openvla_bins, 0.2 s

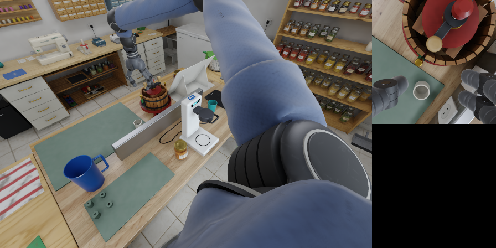R -277 -243 974, 4 67 74, 98 11 -15, 68, tips 0 -46 176, 15 45 178, -15 44 178. Base. Head -47 46. Camera 805, 0 -69 -72

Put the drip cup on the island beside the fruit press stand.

113 169 122 127 126 129 114 128 128 128 128 128 128 128 128 128 128 128 128 128 128
